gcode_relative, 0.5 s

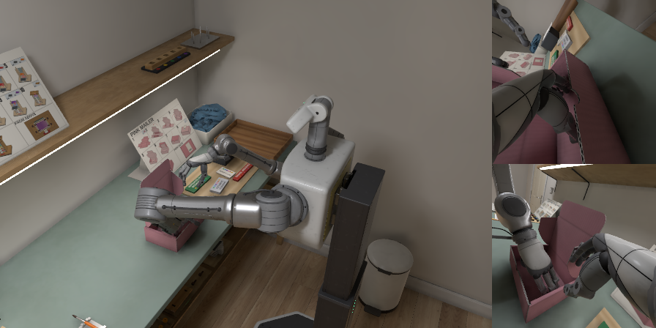R 622 -123 982, 6 44 -89, 72 61 35, 50, tips 13 17 134, 25 83 135, 7 84 135, -11 85 131. L 607 -17 834, 29 3 -96, -20 98 -3, 104, tips 9 10 133, 26 -117 133, 7 -114 135, -12 -114 131. Base. Camera -267 1144 2171, 36 -73 -58, -89 -46 2

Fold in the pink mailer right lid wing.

T1 G91 G1 X1.0 Y-14.4 Z-0.5 A0.0 B0.0 C0.0 S50.2
T1 M100 (middle) -0.2 -1.2 0.0
T2 G91 G1 X0.0 Y-0.3 Z0.0 A0.0 B0.0 C0.0 S93.0
T2 M100 (thumb) -1.0 -6.8 1.2
T2 M100 (index) -2.0 4.5 0.4
T2 M100 (middle) -0.6 2.3 0.5
